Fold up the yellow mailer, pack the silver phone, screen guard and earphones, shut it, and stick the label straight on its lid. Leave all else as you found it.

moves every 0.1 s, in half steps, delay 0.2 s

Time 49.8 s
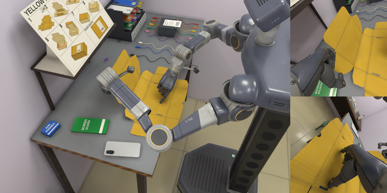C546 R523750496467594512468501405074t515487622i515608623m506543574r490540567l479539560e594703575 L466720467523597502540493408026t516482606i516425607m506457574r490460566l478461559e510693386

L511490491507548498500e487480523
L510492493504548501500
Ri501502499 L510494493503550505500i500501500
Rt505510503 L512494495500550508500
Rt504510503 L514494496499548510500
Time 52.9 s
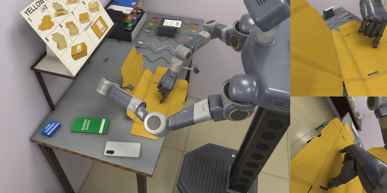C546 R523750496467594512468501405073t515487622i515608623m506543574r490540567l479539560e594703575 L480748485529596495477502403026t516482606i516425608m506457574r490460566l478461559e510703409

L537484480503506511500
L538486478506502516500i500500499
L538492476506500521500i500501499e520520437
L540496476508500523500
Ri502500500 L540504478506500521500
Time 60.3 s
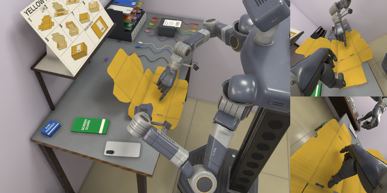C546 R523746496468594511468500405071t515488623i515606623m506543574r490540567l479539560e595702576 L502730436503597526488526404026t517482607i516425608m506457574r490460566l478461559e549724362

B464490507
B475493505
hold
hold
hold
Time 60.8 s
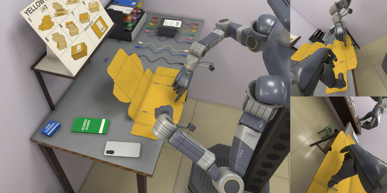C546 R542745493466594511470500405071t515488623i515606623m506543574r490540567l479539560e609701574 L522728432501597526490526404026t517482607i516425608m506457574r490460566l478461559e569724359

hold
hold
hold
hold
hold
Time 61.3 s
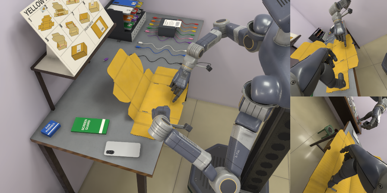C546 R539745493467594510470500405071t515488623i515606623m506543574r490540567l479539560e609702574 L520729432502597526490526404026t517482607i516425608m506457574r490460566l478461559e568724359

hold
hold
hold
hold
hold
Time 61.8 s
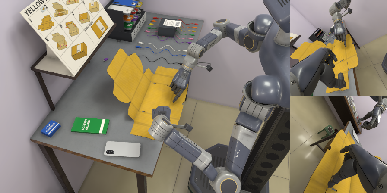C546 R539745493467594510470500405071t515488623i515606623m506543574r490540567l479539560e609702574 L519729432502597526490526404026t517482607i516425608m506457574r490460566l478461559e568724359

hold
R482500520498500493500 L526516526504488501500
R462500537496500486500 L549532552510474501500
R454500543496500486500t500499500 L559536563512470501500
R457500542496500486500 L555534562510472501500e591566560
R463500535495500488500 L546526551508476500500e582552561
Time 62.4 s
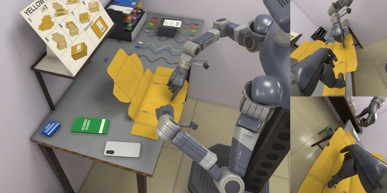C546 R535746497472596509470500405071t515488623i515606623m506543574r490540567l479539560e607700575 L525733438500596529499529404026t517482607i516425608m506457574r490460566l478461559e576731363

R471500527496500491500 L537520538508482502500e575542565
R477500522498500491500 L532520532506484502500e571532562
R477500520498502493500 L528516533506484502500e551502502
R480500519498500493500 L523512528506488502500e517458413
R483500516499500496500 L525516520504490499500e503444397
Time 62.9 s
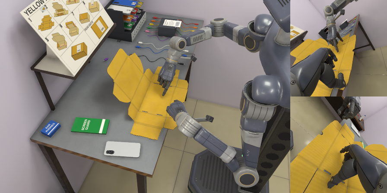C546 R526746506483598505470500405072t515487623i515606623m506543574r490540567l479539560e602699573 L536740451491593536519537409026t517482607i516425608m506457574r490460566l478461559e599745380

R484498512499500496500 L524516519504490499500e502454428
R486500513497500495500 L523514521504490499500e500464450
R487500517499500496500 L523512521504490501500e499470462
R493500510 L515508513e500482479
R499498502501500498500 L507502504502498501500e498494493
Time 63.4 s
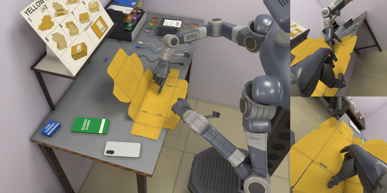C546 R521746510488599503470500405072t515487623i515606623m506543574r490540567l479539560e599698572 L541744458487591539529541414026t517482607i516425608m506457574r490460566l478461559e602734361

hold
hold
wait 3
L504498499
hold
L504498499
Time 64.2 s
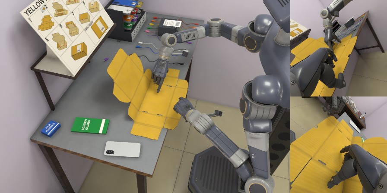C546 R520746512490599503470500405072t515487623i515606623m506543574r490540567l479539560e598698571 L543745460485591540531542415026t517482607i516425608m506457574r490460566l478461559e602732358

hold
hold
hold
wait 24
R500508500 L499520504e486490490
R500516500 L493540508e474484482
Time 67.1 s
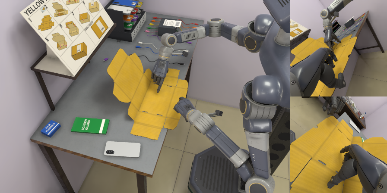C546 R520746512490599503470500405072t515487623i515606623m506543574r490540567l479539560e598698571 L544745460485591540531542415026t517482607i516425608m506457574r490460566l478461559e602732358

R501520498 L490542514e468486487
R502520499500502500500 L491536516500502500500e465490492
R502520499 L490522520e461496499
R502524499t500501501 L485510523e460504507
R502524501t501502501 L482502526e467516520
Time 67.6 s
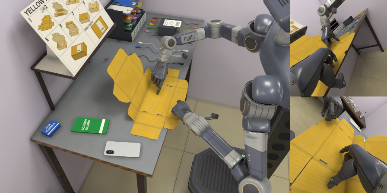C546 R519750512490599503469500405073t514486622i515606623m506543574r490540567l479539560e598700571 L541754464486591540530542414026t517482607i516425608m506457574r490460566l478461559e596729355

Rt502503501 L481496528e477526529
L486482519494500498500
Rt503504501i502500500 L491468508490500497500
Rt503505502 L490460505488498497500t499499499
Rt503506502i502499500 L486460506487498494500
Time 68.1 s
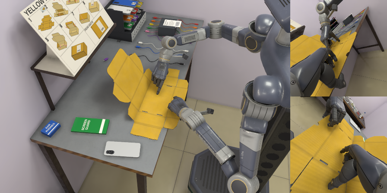C546 R519750512489599502469499405074t513485622i514606623m506543574r490540567l479539560e598700570 L538752469487592537531539413027t518483607i516425608m506457574r490460566l478461559e587733361

R502524501t503506502i502497501 L479462508485500494500t498498498
Rt503507502i502495502 L472466511483502495500e426498539
R502524501t504507503i503493503 L468470511485506496500t498497498e418484532
Rt504508503i503491503 L465474513487512496500e413466519
Rt504509503i503489503 L459480511488514497500
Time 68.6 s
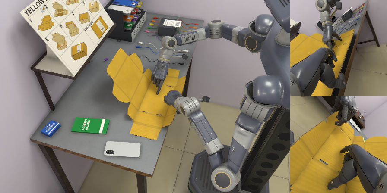C546 R519750511489599503469499405075t514485622i514606623m506543574r490540567l479539560e598700570 L533744471492597524532526409027t518483607i516425608m506457574r490460566l478461559e574735370

Ri503488503 L455486510490514497500
Rt503510503i502487504 L456494508494510500500t497498499
L457500504498508501500
Rt503511504i502487504 L460504501500506500500
L463508500502506501500
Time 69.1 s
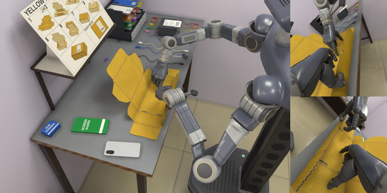C546 R519750511489599502468499405074t515485622i515604624m506543574r490540567l479539560e598700570 L523740473496599517522517404025t518481606i516425608m506457574r490460566l478461559e555726374

Rt504512504i503487503 L466512501501506502500
L471514500499506502500t496500500
Rt504513504 L482510499
L494504498t496501500
Rt503513504 L510494495500498500500
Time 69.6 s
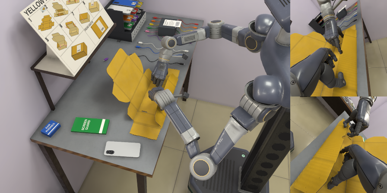C546 R519750511489599502468499405073t515485622i515604624m506543574r490540567l479539560e598700570 L515743474497598517517517403024t517480605i516425608m506457574r490460566l478461559e552725375

Rt503514504 L524486490500494500500t497502500
L533486487t498502501
Rt503515504 L535488487500498500500t499502501
L535492487502500501500t500501501e520506483
L535492487504500501500
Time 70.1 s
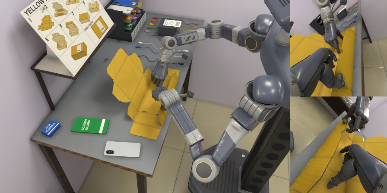C546 R519750511489599502468499405073t515486622i515605624m506543574r490540567l479539560e598700570 L521740472497598517520518404026t515481606i516425608m506457574r490460566l478461559e554726374

Rt503516504 L531484486504504501500
L526474483504510501500t501500500
L516472473502516499500
Rt503517505 L505476460501520498500
L499488446502524501500
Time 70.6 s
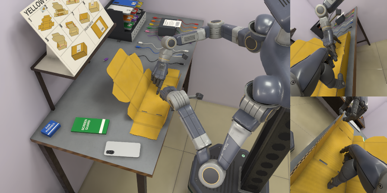C546 R519750511489599503468499405073t515486622i515605624m506543574r490540567l479539560e598700570 L529735468496598521515521403026t515482607i516425608m506457574r490460566l478461559e560727370

L498502435502528499500
Rt503518505 L500512429502528499500
L504516428502526499500
L507520431502524499500e534500477
L508522438500522500500e531498480
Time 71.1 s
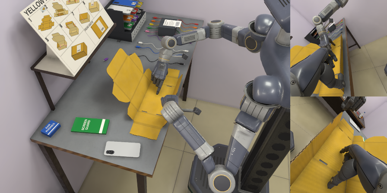C546 R519750511489599503468499405072t515487622i515605624m506543574r490540567l479539560e598700570 L530735451502597523492523403026t516482607i516425608m506457574r490460566l478461559e566726363

L505514460500514500500e518498489
hold
Rt503518504
hold
hold
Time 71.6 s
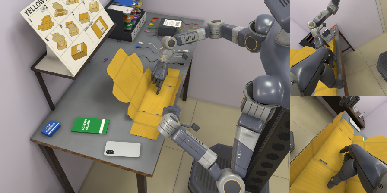C546 R519750511489599503468499405072t515487623i515605624m506543574r490540567l479539560e598700570 L532738440505597524479525405026t516482607i516425608m506457574r490460566l478461559e573726359

hold
Rt503519504 L499502502
L498502501
hold
Ri502486504
Rt503520505
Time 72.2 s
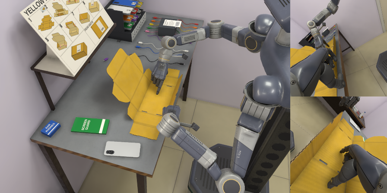C546 R519750512489599503468499405072t515487623i515605624m506543574r490540567l479539560e598700570 L531738440505597524479525405026t516482607i516425608m506457574r490460566l478461559e573726359

hold
hold
Ri502486503 L495528488498506501500
L489554474496512501500
L486558471496512501500
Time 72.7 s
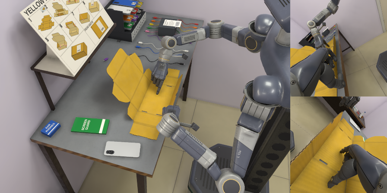C546 R519750512489599503468499405071t515488623i515605624m506543574r490540567l479539560e598700570 L531738440505597524480525405026t516482607i516425608m506457574r490460566l478461559e572726359

L483550474496510501500
Rt502518504 L477532487498508501500
L469512499
L465498506498502499500
Rt503517504 L463492514e458476502
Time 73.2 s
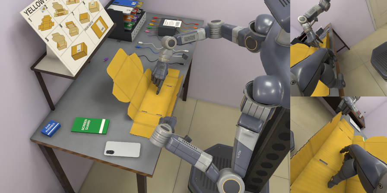C546 R519750512489599503468499405071t515488623i515605624m506543574r490540567l479539560e598700570 L527751434506598521470522407026t516482607i516425608m506457574r490460566l478461559e573728360

L463486519
L464484523498498501500
L469484528495498503500
Rt503518504 L473484534493500502500
L482486541491500502500
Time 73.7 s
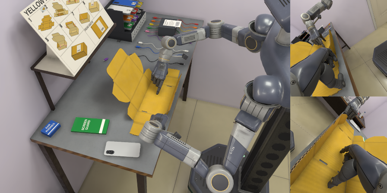C546 R519750511489599503468499405072t515487623i515605624m506543574r490540567l479539560e598700570 L517749437506598519469520407026t516482607i516425608m506457574r490460566l478461559e562722362

L488488542491500504500
L500488542490500505500
L511488543488498505500
L520492539489500503500e476482510
L527498535489500503500
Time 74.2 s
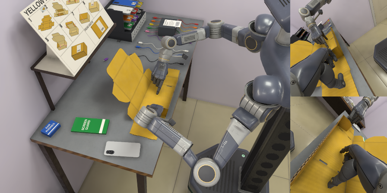C546 R519750511489599503468499405072t515487623i515605624m506543574r490540567l479539560e598700570 L513745447504599511469512406026t516482607i517425608m506457574r490460566l478461559e552717367

L530502527489500503500
L531506523493500504500
L528510519495500503500
L528512512
L526512510
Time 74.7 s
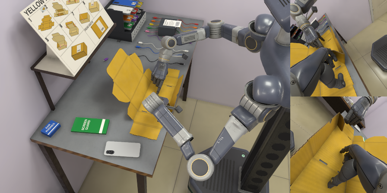C546 R519750511489599503468499405072t515487623i515605624m506543574r490540567l479539560e598700570 L520744456500600501469501405026t516482607i516425607m506457574r490460566l478461559e547715369

L523514507
L513508504i499499500
L504500501
L488486497504500499500
L476470489507500496500
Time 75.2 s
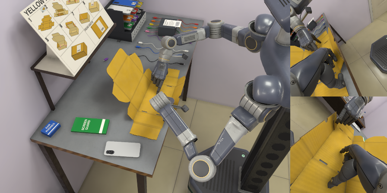C546 R519750511489599503468499405072t515487623i515605624m506543574r490540567l479539560e598700570 L526747458500600500469500405026t516482607i516425607m506457574r490460566l478461559e549717370

L480460484509500496500
L492454483511500497500e503488484
L504452480511500497500i500501500
L503456476509500496500
L481472472509498498500
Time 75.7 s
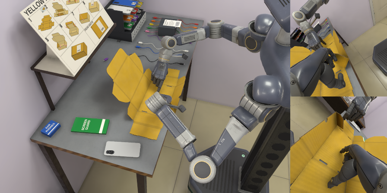C546 R519750511489599503468499405072t515487623i515605624m506543574r490540567l479539560e598700570 L522739455502600508469508405027t516482607i516424607m506457574r490460566l478461559e549715368

L453488468506498500500t500499500
L432500461504498499500
L420508460504496501500e488486499
L417516461503494503500e487484500
Rt503517504 L417520463503492503500e486486506
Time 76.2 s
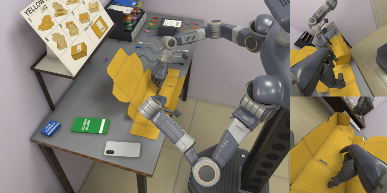C546 R519750511489599503468499405072t515487623i515605624m506543574r490540567l479539560e598700570 L514732447503599515470515406026t516482607i516425607m506457574r490460566l478461559e550714365

L419526464501488502500e485488508
Rt503516504 L422532469497486503500
L425534480496486501500
L427532493492484498500
Rt503516504 L431528509489484495500
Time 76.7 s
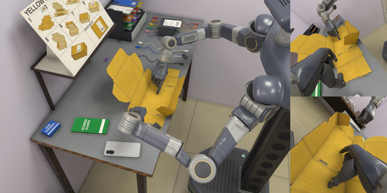C546 R519750511489599503468499405072t515487623i515605624m506543574r490540567l479539560e598700570 L491739437500599517479517404025t516481607i516425607m506457574r490460566l478461559e546710367

L434526520488486492500
Rt502515504 L434526525488486492500
L440524528490486493500
L471520535493490496500e475480545
L504516543e496500515
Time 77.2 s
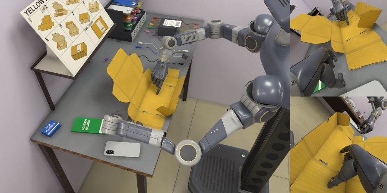C546 R519750511489599503468499405072t515487623i515605624m506543574r490540567l479539560e598700570 L472747439504600508493508401025t516481607i516425607m506457574r490460566l478461559e534703380

L520514545
L524514540
L530502519504500501500
L536488498505500504500
Rt503514504 L541482489504498507500
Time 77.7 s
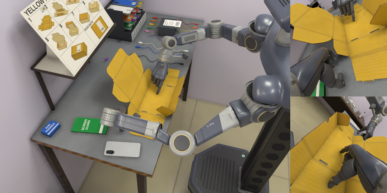C546 R519750511489599503468499405072t515487623i515605624m506543574r490540567l479539560e598700570 L472751450506600505497505400025t516481607i516425607m506457574r490460566l478461559e532703387

L542482491504498509500
L544484500500496513500e532518455
L547482511496494515500e529510458
L547480518491490518500i500499500
L543480523487486517500
